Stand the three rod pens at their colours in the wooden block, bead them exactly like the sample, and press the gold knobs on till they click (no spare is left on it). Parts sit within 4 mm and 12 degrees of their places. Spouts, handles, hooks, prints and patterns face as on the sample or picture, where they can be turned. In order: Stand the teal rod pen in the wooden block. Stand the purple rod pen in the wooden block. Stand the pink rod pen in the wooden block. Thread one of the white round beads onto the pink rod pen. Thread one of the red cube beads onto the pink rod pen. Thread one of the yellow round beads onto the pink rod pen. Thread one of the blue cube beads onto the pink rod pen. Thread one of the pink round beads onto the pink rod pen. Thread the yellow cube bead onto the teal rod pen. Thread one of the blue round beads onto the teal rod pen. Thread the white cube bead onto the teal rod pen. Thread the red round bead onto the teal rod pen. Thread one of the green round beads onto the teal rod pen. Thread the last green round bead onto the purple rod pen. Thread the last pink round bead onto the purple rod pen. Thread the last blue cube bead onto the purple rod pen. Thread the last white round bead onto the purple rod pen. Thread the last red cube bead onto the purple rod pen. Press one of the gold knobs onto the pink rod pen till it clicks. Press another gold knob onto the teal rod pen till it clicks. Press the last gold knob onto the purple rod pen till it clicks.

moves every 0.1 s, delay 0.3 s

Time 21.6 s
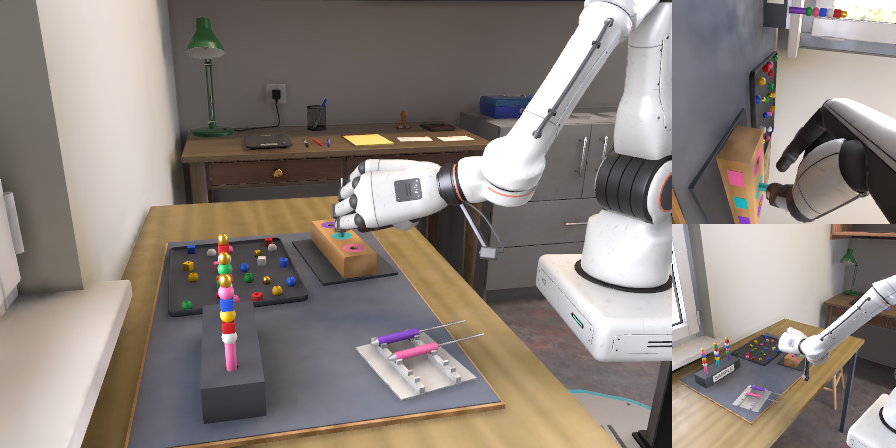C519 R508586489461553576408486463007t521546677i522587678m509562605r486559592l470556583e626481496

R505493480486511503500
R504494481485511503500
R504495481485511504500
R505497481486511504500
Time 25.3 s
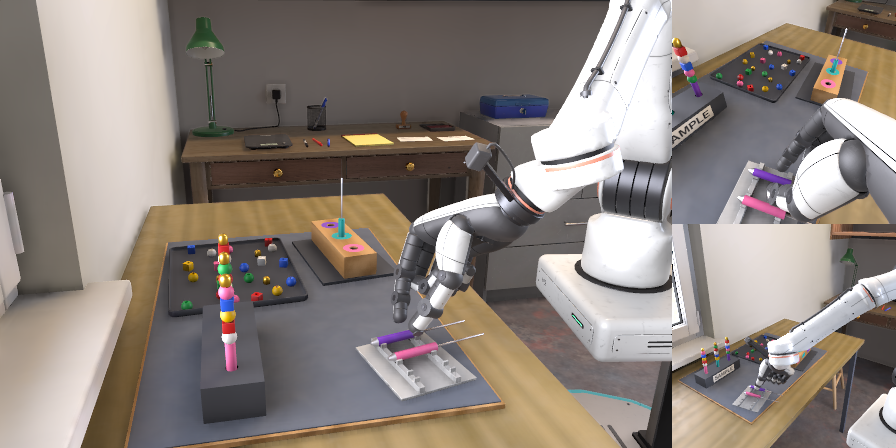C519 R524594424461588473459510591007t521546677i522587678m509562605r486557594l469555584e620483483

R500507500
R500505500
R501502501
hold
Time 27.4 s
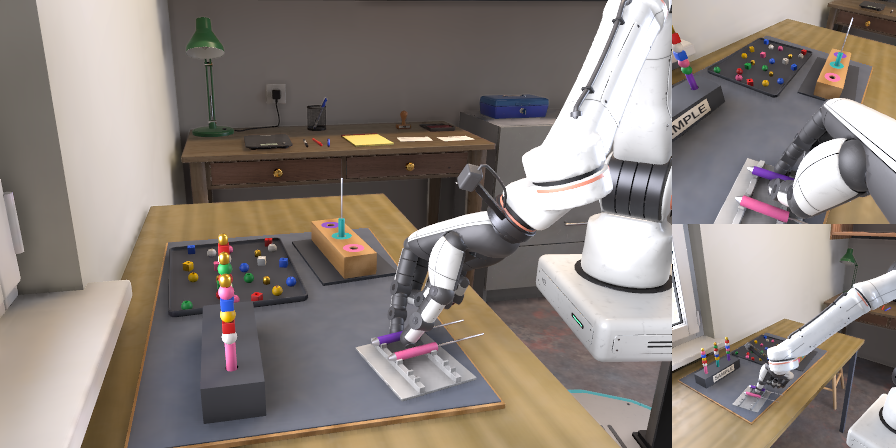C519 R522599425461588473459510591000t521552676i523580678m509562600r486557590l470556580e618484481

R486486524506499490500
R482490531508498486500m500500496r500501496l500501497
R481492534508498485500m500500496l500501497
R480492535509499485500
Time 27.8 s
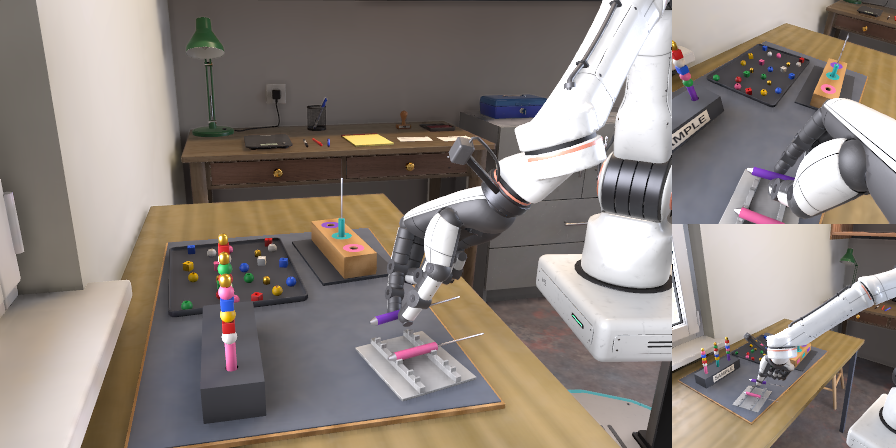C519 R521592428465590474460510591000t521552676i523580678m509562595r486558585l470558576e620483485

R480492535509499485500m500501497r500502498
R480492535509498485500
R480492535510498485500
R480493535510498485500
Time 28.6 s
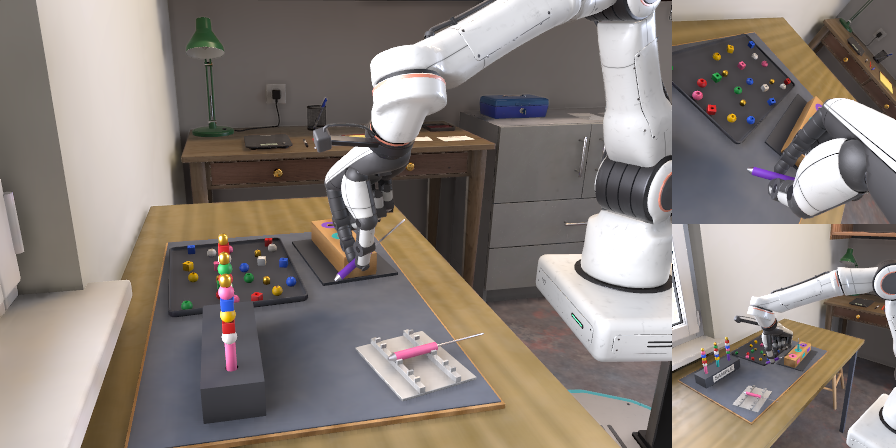C519 R506585458511599498459506591000t521552676i523580678m509564589r486560580l469559572e602488482

R481494535510498485500
R481495535510497485500
R482496535510498485500
R484496536510498485500
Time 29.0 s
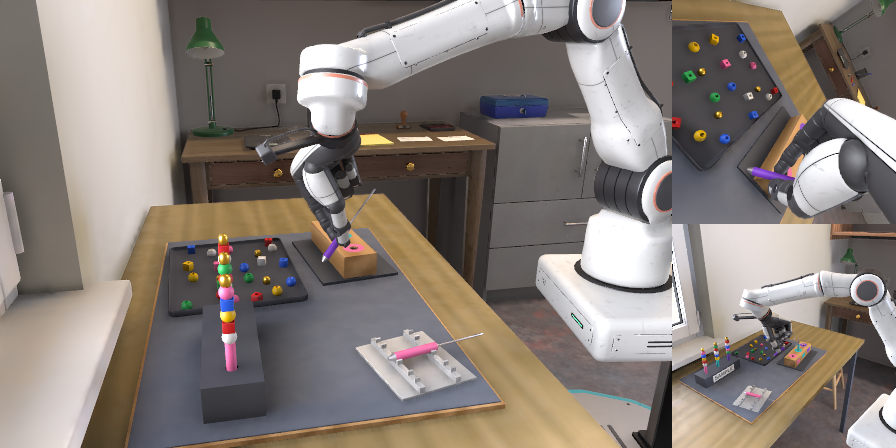C519 R499582474534593511458504591000t521552676i523580678m509564589r486560580l469559572e587497481

R489497535509498485500
R494498536510498484500
R498499536510497484500
R503500534510497485500
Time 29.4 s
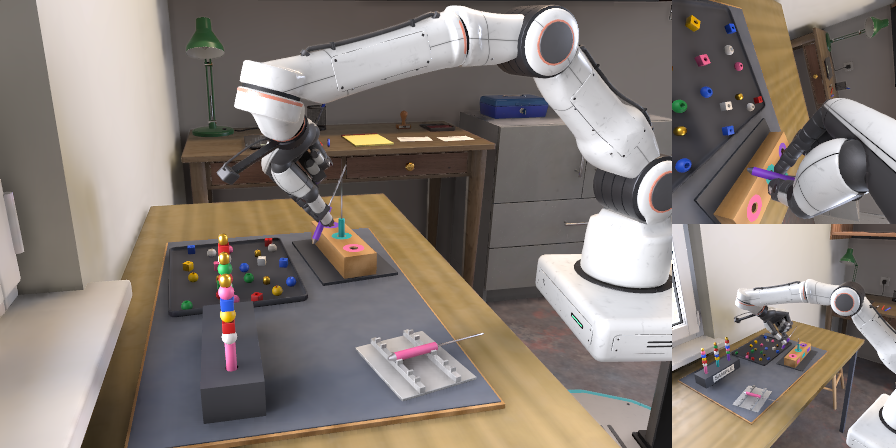C519 R492579490554581525456502590000t521552676i523580678m509564589r486560580l469559572e572509480

R507501532509498486500t502510497r499501499
R509501528508498487500
R508501521506499491500
R506500513504499495500
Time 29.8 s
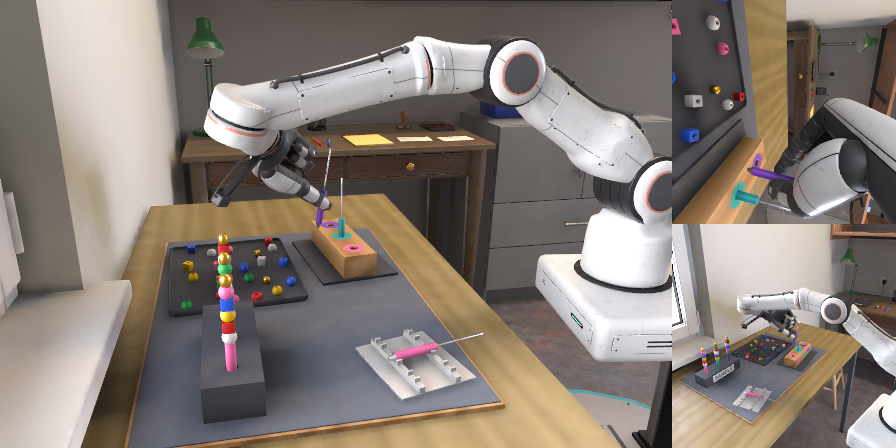C519 R491578506570562536454501589000t521552676i523580678m509564589r486560580l469559572e563519483

R504500507502499497500
hold
hold
hold
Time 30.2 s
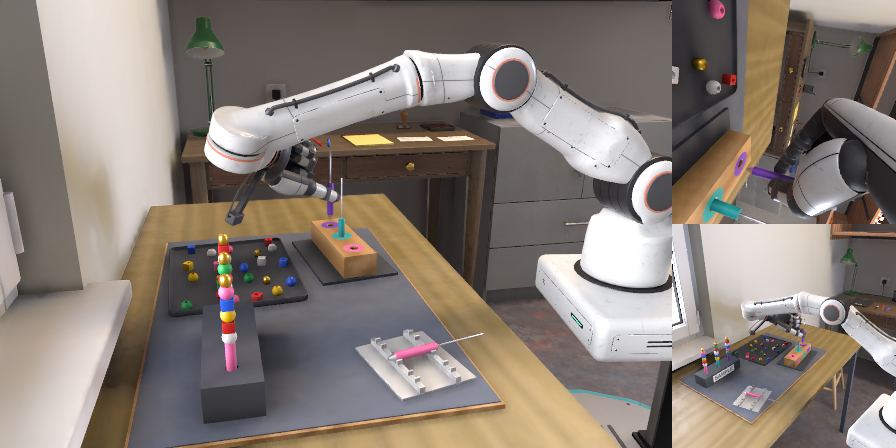C519 R495578516577548542453500588000t522552676i523580678m509564589r485561580l469559572e562521485

hold
R500502500503500501500
R499504499505500502500
R499507499503500502500
R500508501501500501500
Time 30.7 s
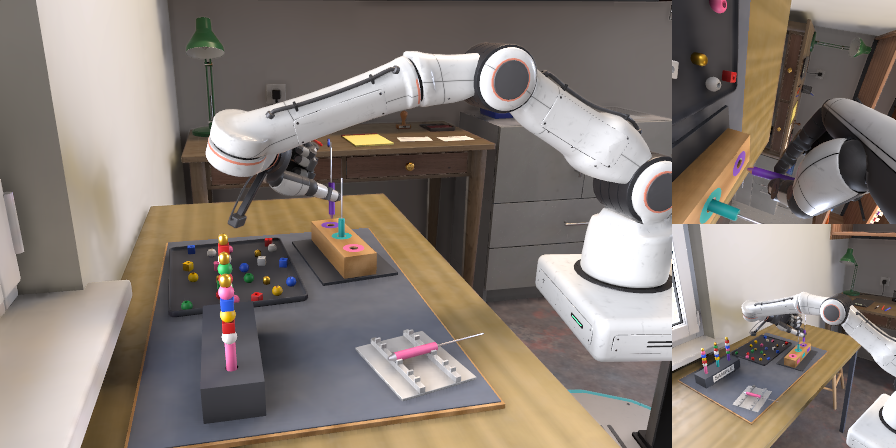C519 R495578516577547542452500588000t522552676i523580678m509564589r485561580l469559572e562521485

R501509501
R501509501
R501511500
R501513501
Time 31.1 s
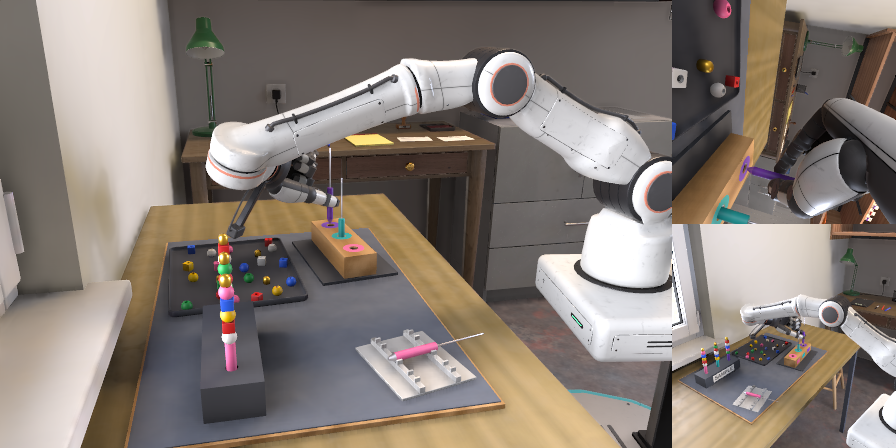C519 R494581516576547545452495588000t522552676i523580678m509564589r485561580l469559572e561523484

R501514500
R501512500
R500507501
hold
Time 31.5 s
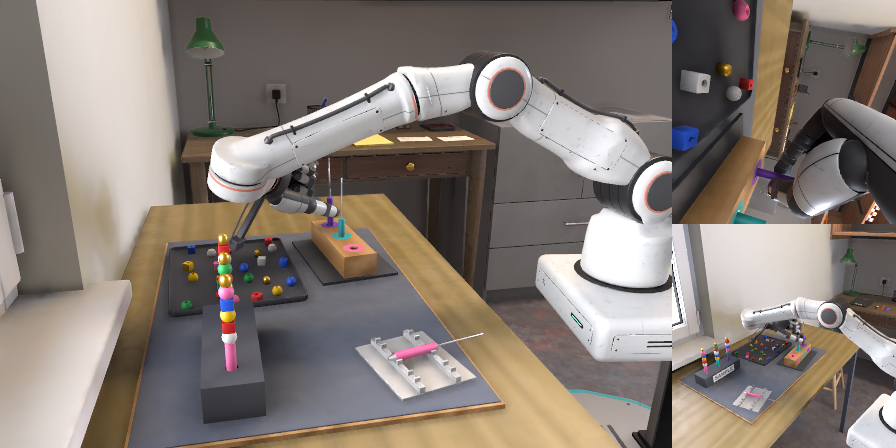C519 R494586516577547544452495588000t522552676i523580678m509564589r485561580l469559572e560525484

R501499500
hold
hold
Rt503510497
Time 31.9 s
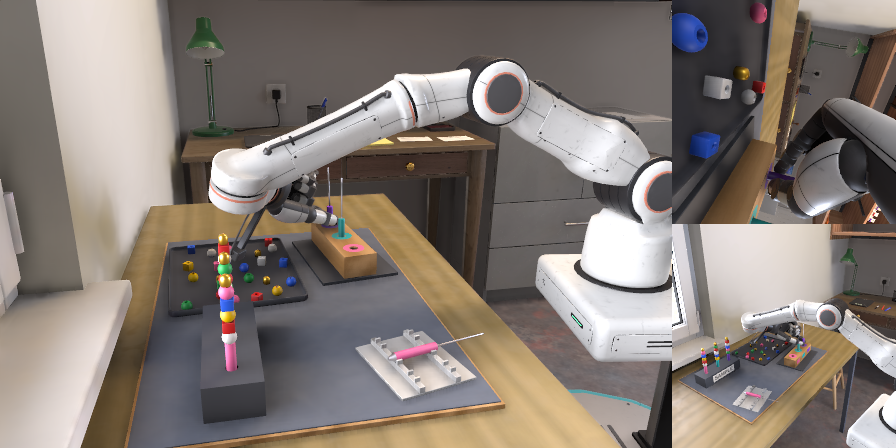C519 R494590516577547544452495588000t521552676i523580678m509564589r485561580l469559572e559526483

Rt501505499i500495499
Rt499500500i500499500
Rt500499500i500501500
Rt500498500i500501500
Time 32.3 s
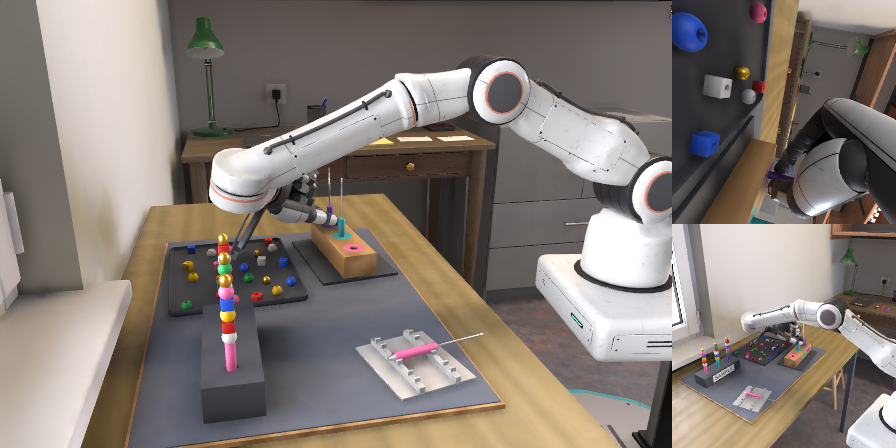C519 R494590516576547544452495588000t522552676i523580678m509564589r485561580l469559572e559526483

Rt500498500i500502500
Rt500497500i500503500
Ri500504500
Rt500498500i499504500m500499507r500498506l501497504
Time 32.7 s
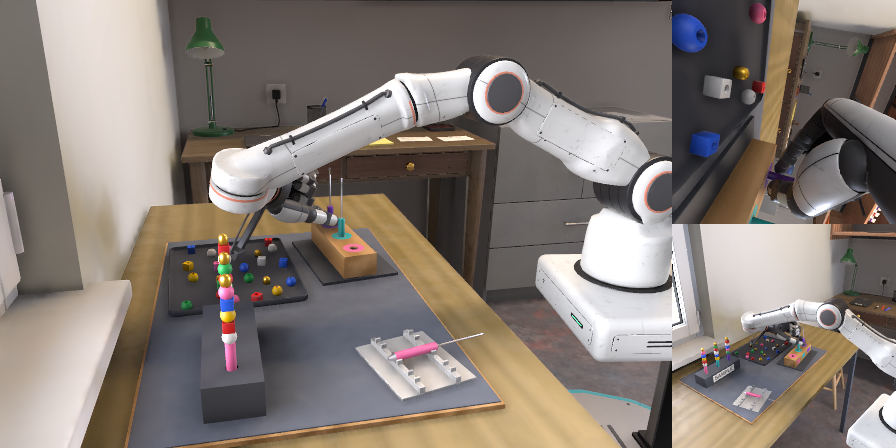C519 R494590516576547544452495588001t521550676i523582678m509563589r485561580l469559572e559526483

Rt500498500m500499506r500498505l501497508
Rm500499511r500497510l500498505
R497497498l500499503
R490492494m500501506r500501505l501500502
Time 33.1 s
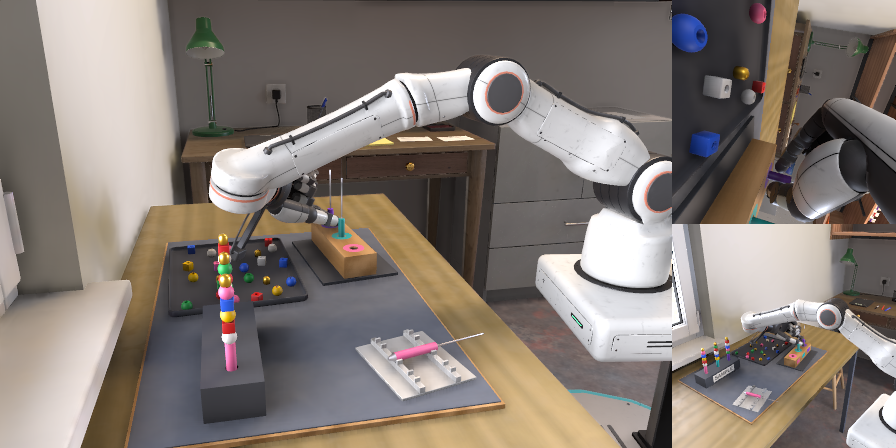C519 R494590516576547544452495588005t521548676i523586678m509563590r486560581l469558573e559526483

R486488488499500502500m500500503r500500503
R486484481497500506500m499500503r500500503l501500502
R488481474495500510500m499500503l500500502
R491477467493500513500m500500503r500499502l500500502
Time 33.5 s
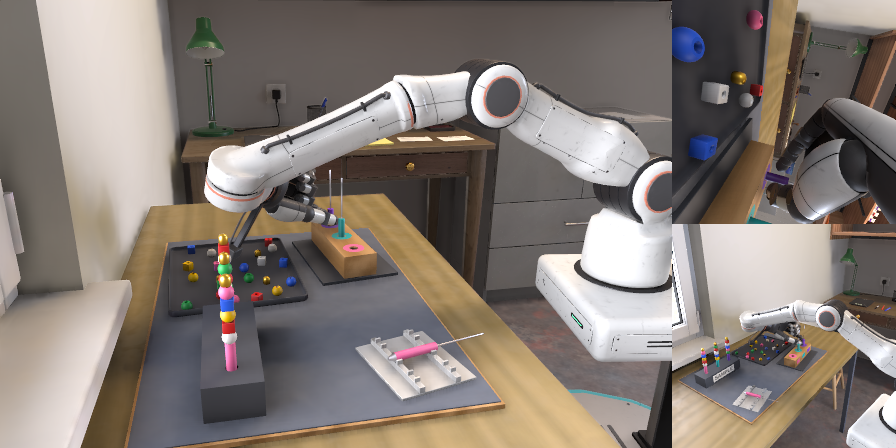C519 R492588515576547544452495588007t521546676i522587678m509562601r486558590l469556580e558528483

R496479463492500515500m500500502l501500503
R501483463492500516500l501500502
R508490462491500516500
R515496464491501515500l500500501
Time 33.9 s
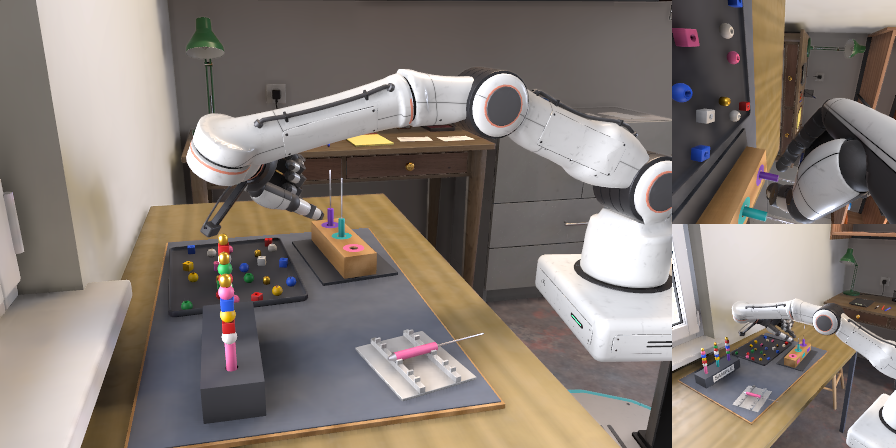C519 R486581503569560541453494588007t521546676i522587678m509562605r486557593l469556582e558529479

R520500464491501516500
R524503463491500516500
R526504463491500516500
R525505463491501516500
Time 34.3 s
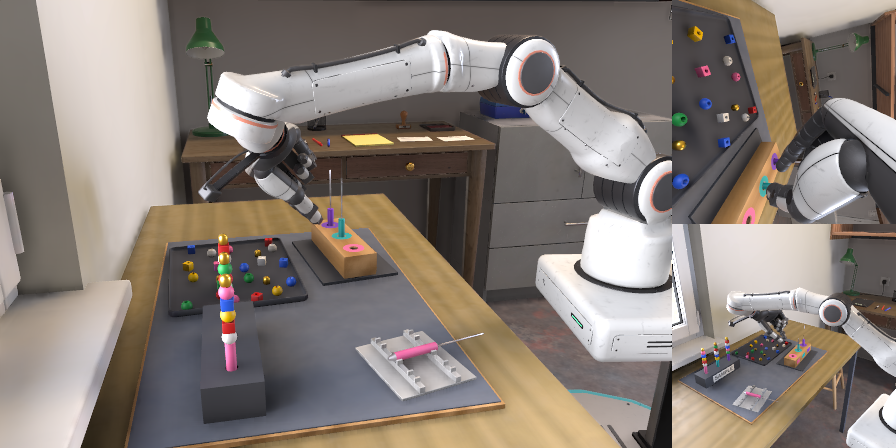C519 R488578486553579532455494589007t521546676i522587678m509562605r486557594l470556584e568516476

R525504464491501516500
R525505465491501516500
R526505464491501516500
R526506463491501515500
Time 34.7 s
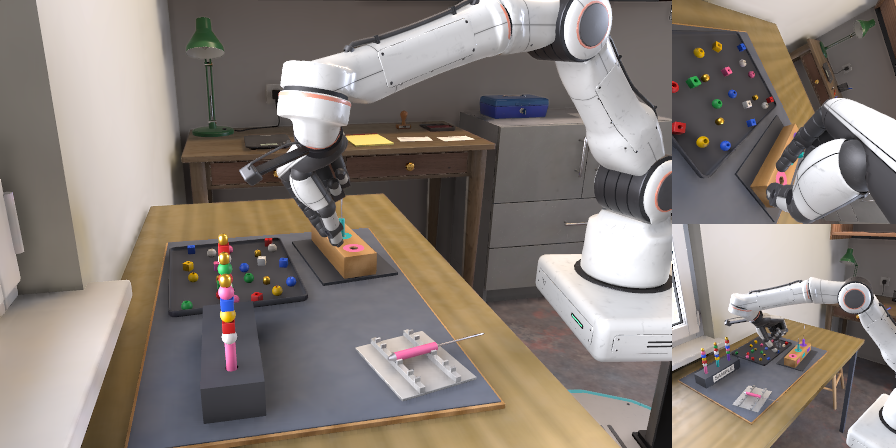C519 R497581468532592521456495589007t521546676i522587678m509562605r486557594l469556585e585500475

R526506464491500515500
R526506465491500515500
R526506465491501515500
R525507464491501515500
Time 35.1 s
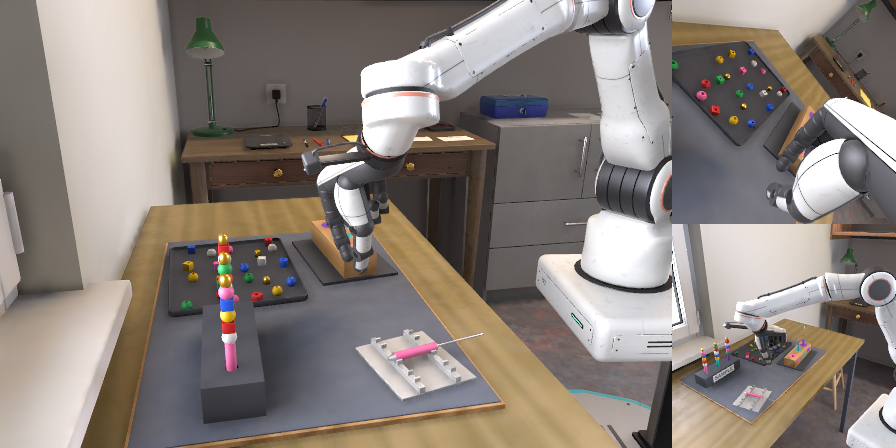C519 R507585451509599509457496590007t521546676i522587678m509562605r486557594l469556585e600491476

R526508463491500515500
R526508464491500515500
R523507467491500514500
R521506470492500513500
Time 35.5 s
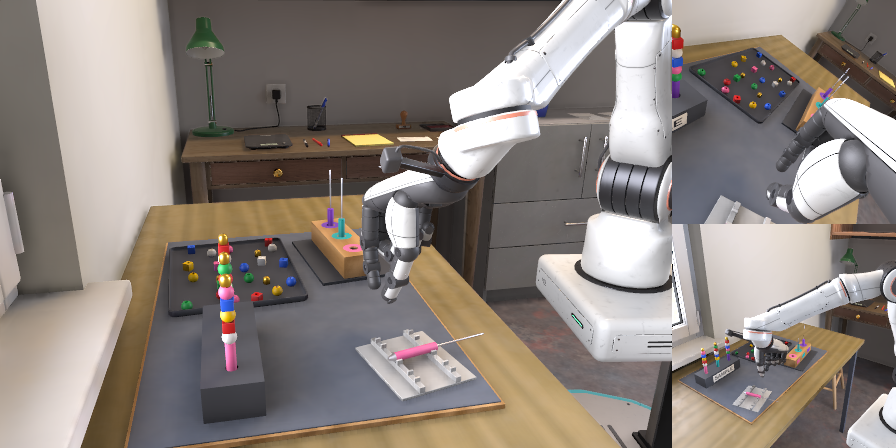C519 R517588434485599496459497591007t521546676i522587678m509562605r486557594l469556585e611487477

R517505476494500510500
R511504483495500506500
R506502491497500503500
hold
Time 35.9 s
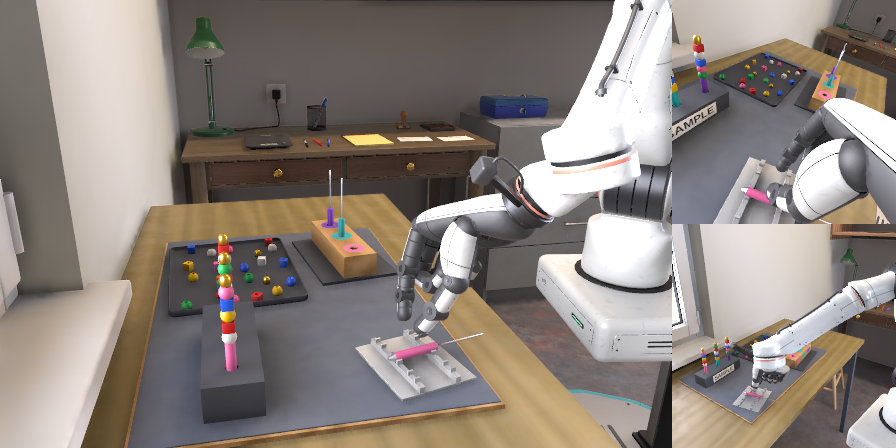C519 R526592418463592485459499591007t521546676i522587678m509562605r486557594l469556585e617486476

hold
hold
hold
R497502504
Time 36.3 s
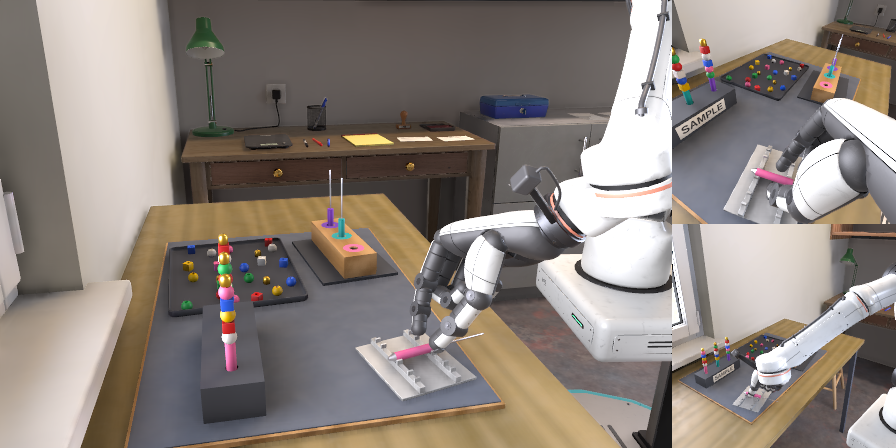C519 R529593413457588481459500591007t521546676i522587678m509562605r486557594l469556585e619486474

R494506507500499500500
R494507507
R496507505500499500500
R498508503
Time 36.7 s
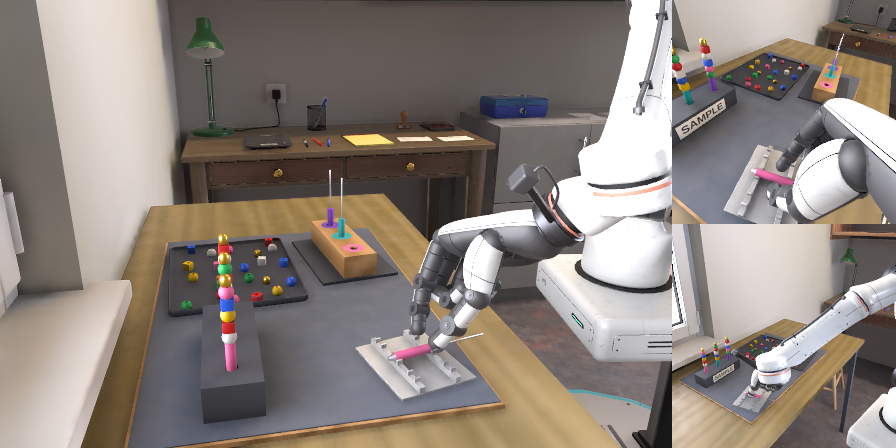C519 R528593413457588481459500591007t521546676i522587678m509562605r486557594l469556585e618486474

R499508502
R500506501
R501504500
R501502500
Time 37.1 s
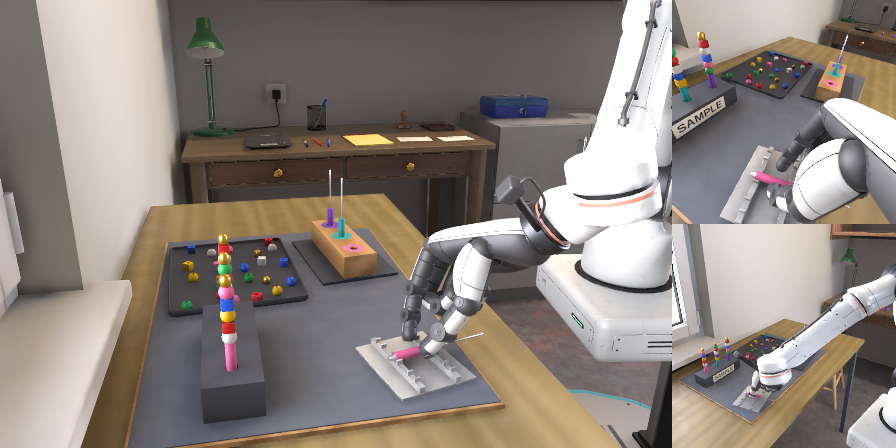C519 R526597415458588480458500591007t521546676i522587678m509562605r486557594l469556585e617487474

R500501501
R500500501
hold
hold
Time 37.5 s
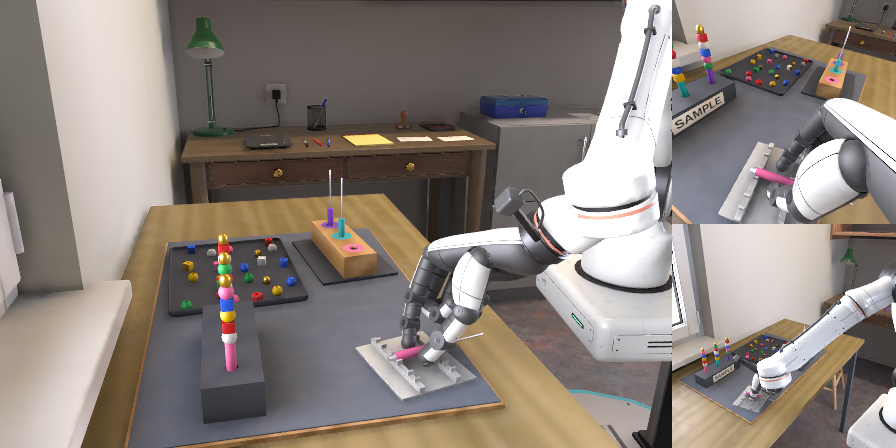C519 R526599415458588481458500591007t521546676i522587678m509562605r486557594l469556585e616487472

Rt500504500i500494500
hold
Rt500504500i500494500
Rt500504500i501494500
Rt500504500i501494500
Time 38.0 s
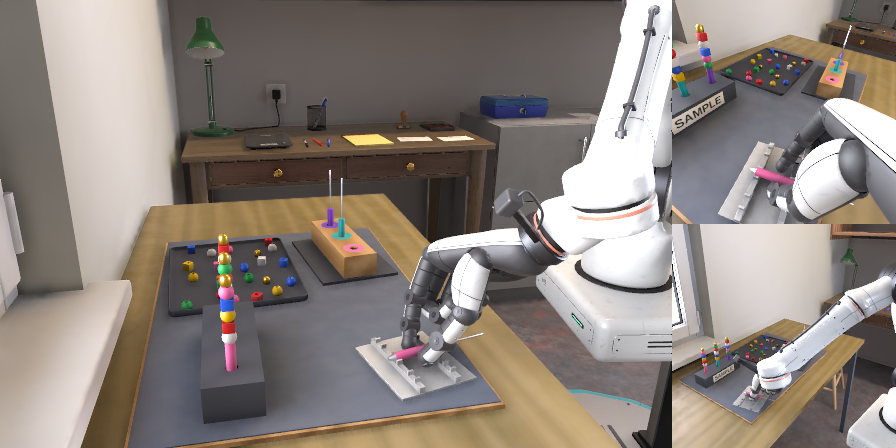C519 R526599415458588480458500591004t521548676i522584679m509562606r486557594l469556585e616487472

Rt500502499i501496498
Rt500505498i501493497m500500497r500501497l501500498
Rt501509497i502491496m500499495r500500496l501501496
R501494501t501510497i501491497r500500496
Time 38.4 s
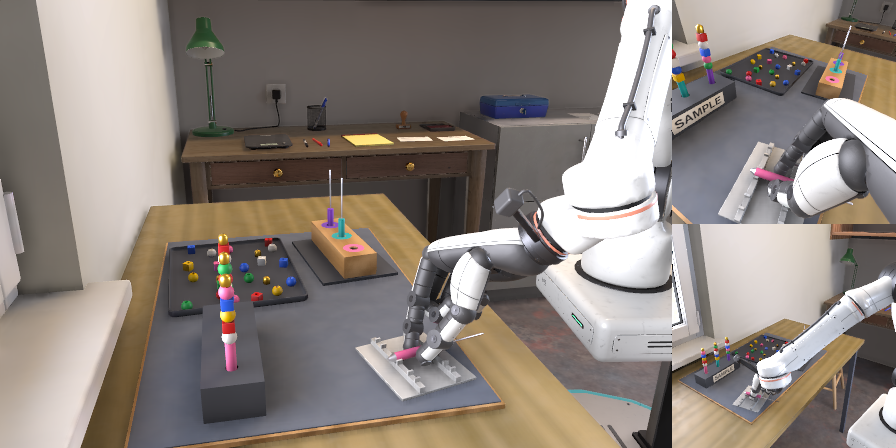C519 R526599415458588480458500591000t521550677i523580679m509562606r486557594l469556585e616487472

R501485501t501511497m500500495r500500496l501501496
R499480504501500499500m500500495r500500496l501501497
R497481509503499496500t502510497r500501496l501501497
R494486515505498492500m500500496r500501496l500501497
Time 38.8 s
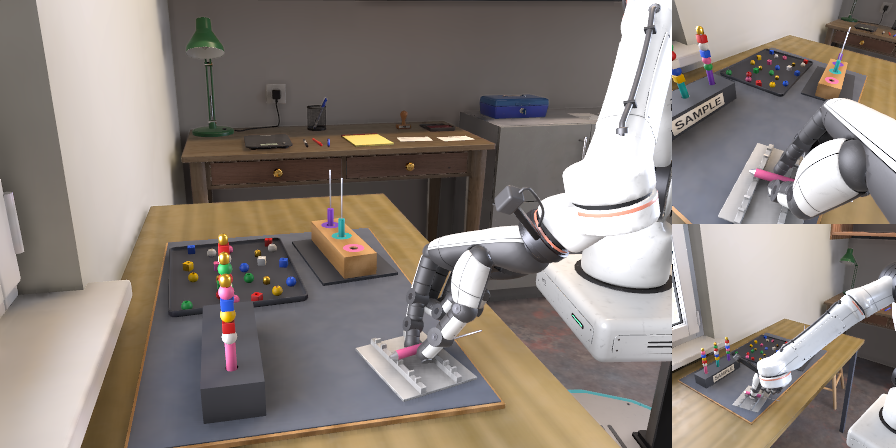C519 R526598415458588480458500591000t521551676i523578678m509561601r486557590l470557581e617487473

R491490521507498488500m500500496r500501496l500500497
R489492525509497486500m500500496r500501496l500501497
R489493526510497486500m500500496r500501496l500501497
R489493526511497486500
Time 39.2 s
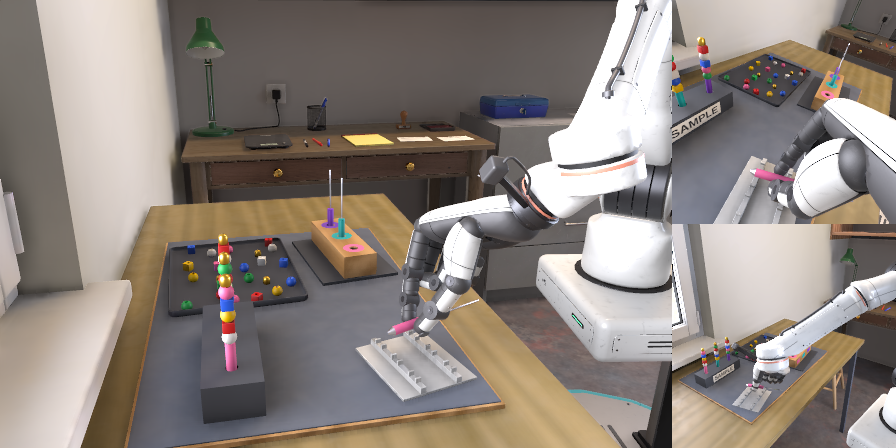C519 R525591420466593485456499590000t521551676i523579678m509562596r486558585l470558577e618485477

R489493526511497486500m500501497r499502498l500501498
R489494527511497486500
R490495526511497486500
R489494526511497486500m500501499r500502499
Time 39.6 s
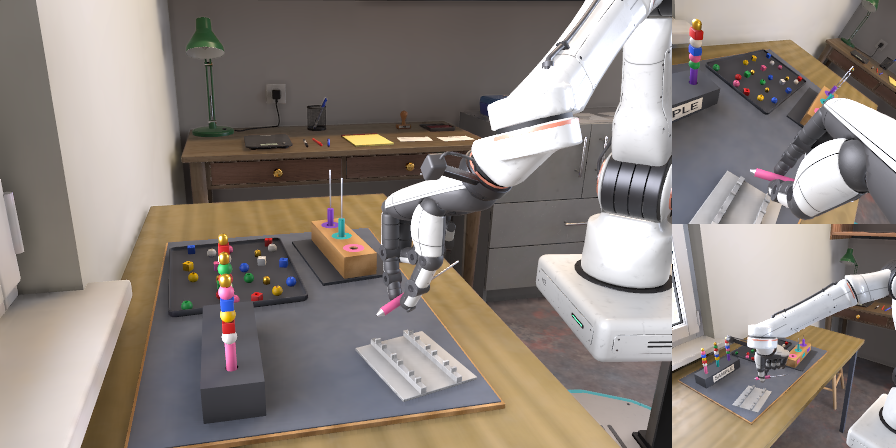C519 R521588432488599498451495587000t521551676i523579678m509562591r486559581l469559573e614486478

R489494526510497486500
R489495526510497486500
R490495526511497486500
R490495526511497486500
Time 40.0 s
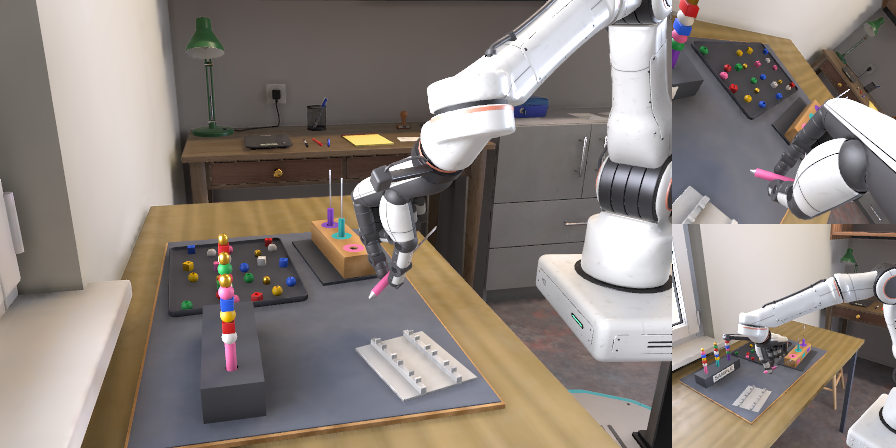C519 R517586444510599514446494584000t521551676i523579678m509564590r486561580l469560573e607489476

R490496526511497486500
R490496527511496485500
R490496527511496485500
R491496526510497486500
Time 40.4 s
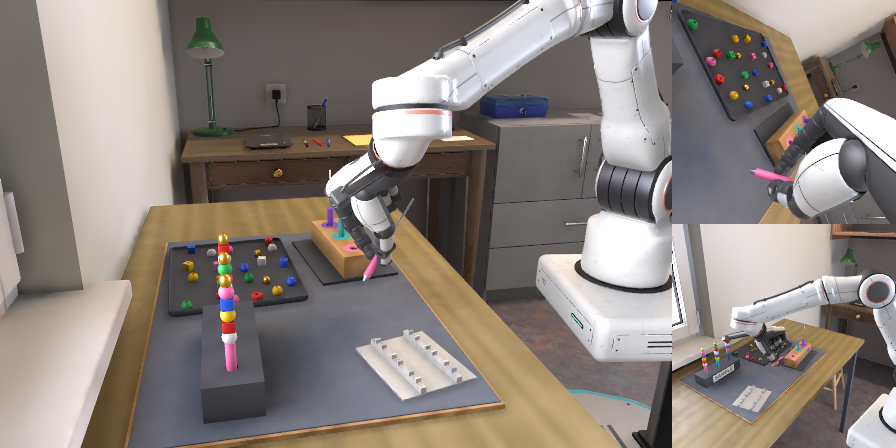C519 R514583456530591529441494580000t521551676i523579678m509564589r486561579l469560572e598493473

R491497526510497486500
R491497526511497486500
R491498527511496485500
R492499526510496486500
